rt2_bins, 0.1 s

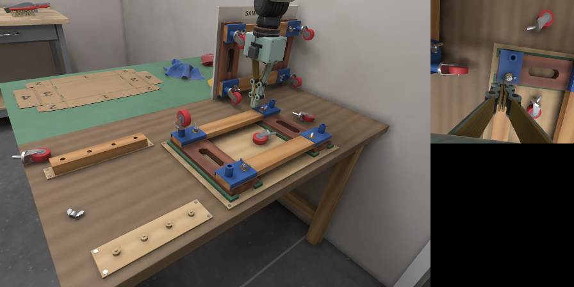R 986 -310 891, -1 0 -100, -100 0 1, 0. Base. Camera 358 417 1297, 64 -55 -54, -62 -78 7

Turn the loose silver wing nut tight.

0 130 120 128 128 128 128 255 128 128 128
